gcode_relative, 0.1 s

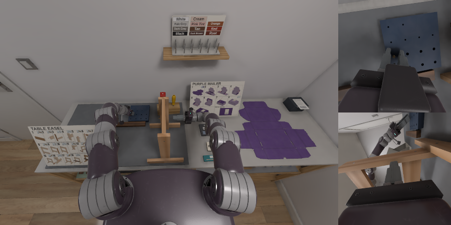R 538 -52 165, 0 100 -1, 0 -1 -100, 0. L 668 299 56, 47 -16 -87, -33 -94 -1, 23. Base. Head -1 53. Camera 19 -1 921, 60 -1 -80, -2 -100 0

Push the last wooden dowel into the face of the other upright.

T2 G91 G1 X0.3 Y-0.2 Z-0.3
